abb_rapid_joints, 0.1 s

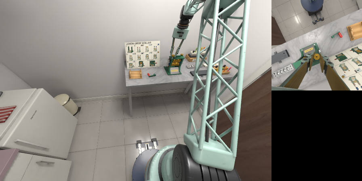R joints 19 48 68 0 64 -167, 933 -302 236, -1 1 -100, 52 85 0, 27. Torso joints 166. Base. Camera 57 201 741, 64 -8 -76, -12 -99 0
MoveAbsJ [18.6,48.3,68.1,0.2,64.2,-167.0], vmax, fine, tool0;
g_MoveTo 26.8;
Set_torso [165.7];
Set_base [0.0,0.0,0.0];

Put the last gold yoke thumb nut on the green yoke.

MoveAbsJ [18.6,48.6,68.6,0.2,63.1,-167.0], vmax, fine, tool0;
g_MoveTo 17.1;
Set_base [-0.1,0.0,0.0];
